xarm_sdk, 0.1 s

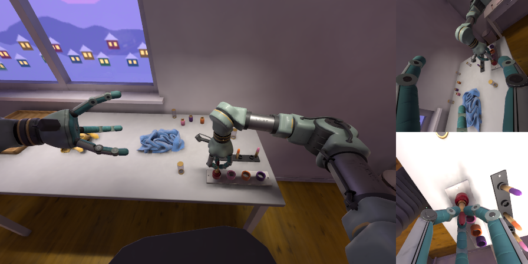R 489 -142 87, 0 0 -100, 46 -89 0, 7, tips 0 -12 144, 10 6 144, -9 5 144. L 461 162 341, 34 -91 -23, -90 -25 -35, 142, tips 0 82 147, 71 -41 147, -71 -41 147. Base. Camera 111 -10 586, 77 -10 -64, -13 -99 0
right.set_servo_cartesian([489.0, -142.2, 87.3, 179.9, 0.0, 27.3])
right.set_gripper_position(41)
right.move_thumb(0.0, -11.7, 143.9)
right.move_index(10.3, 5.8, 144.0)
right.move_middle(-9.3, 5.1, 143.9)
left.set_servo_cartesian([461.4, 161.8, 340.9, -123.3, -65.5, -128.9])
left.set_gripper_position(850)
left.move_thumb(0.0, 82.0, 146.6)
left.move_index(71.1, -41.0, 146.5)
left.move_middle(-71.1, -41.0, 146.5)
base.move(0.0, 0.0, 0.0)

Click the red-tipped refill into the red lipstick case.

right.set_servo_cartesian([488.9, -142.4, 82.6, 179.9, 0.0, 27.4])
right.set_gripper_position(142)
right.move_thumb(0.0, 12.9, 127.4)
right.move_index(-20.4, -11.3, 116.3)
right.move_middle(20.0, -11.4, 117.2)
left.set_servo_cartesian([461.3, 161.6, 341.0, -123.4, -65.6, -128.8])
base.move(0.2, 0.0, 0.0)
